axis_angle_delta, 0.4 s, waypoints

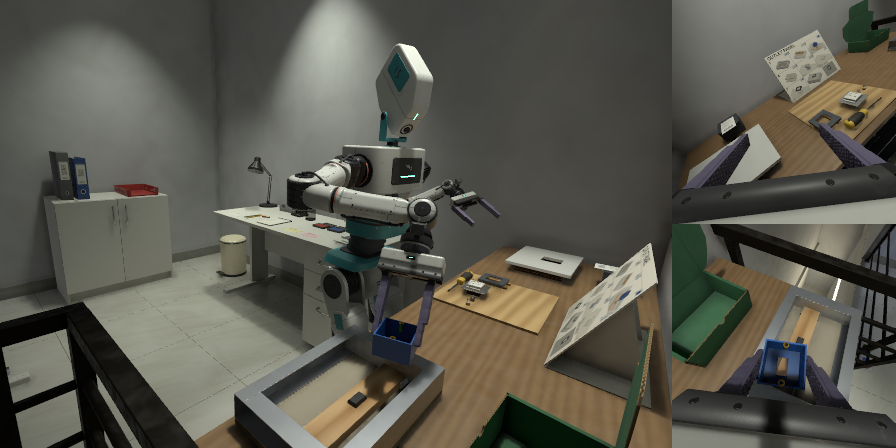R 493 -571 942, 16 -53 -83, -96 -29 0, 73. L 309 406 1014, 85 -33 -42, -45 -86 -23, 128. Base. Camera 797 -1096 1296, -65 72 -23, 73 68 4

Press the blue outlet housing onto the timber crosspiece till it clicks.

right position: -1.7 -8.5 -3.1; rotation: -0.05 0.02 -1.00 14.6; gripper: 6.3
base: 0.0 0.0 0.0
